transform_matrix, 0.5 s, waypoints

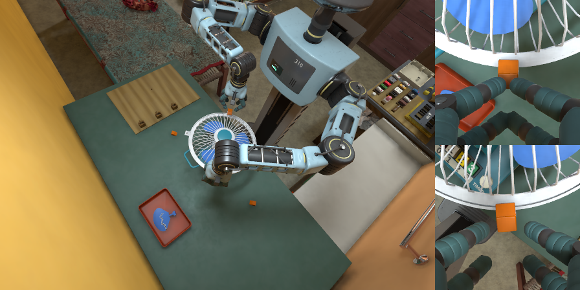R 330 -52 243, 0 0 -100, 64 -77 0, 30, tips 18 -24 131, 19 23 131, -19 23 131, -19 -24 131. L 584 167 238, 3 -3 -100, -65 76 -4, 2, tips 18 10 129, 19 -9 129, -19 -5 128, -19 5 128. Base. Camera 776 299 971, -34 -28 -89, -79 60 11
right matrix: 0.769 0.639 -0.002 0.330 0.639 -0.769 -0.003 -0.052 -0.003 0.001 -1.000 0.243; gripper: 0.030; thumb: 0.018 -0.024 0.131; index: 0.019 0.023 0.131; middle: -0.019 0.023 0.131; ring: -0.019 -0.024 0.131
left matrix: -0.758 -0.651 0.032 0.584 -0.652 0.758 -0.031 0.167 -0.004 -0.045 -0.999 0.238; gripper: 0.002; thumb: 0.018 0.010 0.129; index: 0.019 -0.009 0.129; middle: -0.019 -0.005 0.128; ring: -0.019 0.005 0.128
base: 0.000 0.000 0.000

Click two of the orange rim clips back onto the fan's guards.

right matrix: 0.723 0.691 -0.003 0.330 0.691 -0.723 -0.003 -0.052 -0.004 0.000 -1.000 0.225; thumb: 0.018 -0.023 0.131; index: 0.019 0.024 0.131
left matrix: -0.758 -0.651 0.032 0.585 -0.652 0.758 -0.029 0.168 -0.005 -0.042 -0.999 0.236; gripper: 0.000; thumb: 0.018 -0.017 0.112; index: 0.019 0.030 0.097; middle: -0.019 0.029 0.098; ring: -0.019 -0.030 0.098
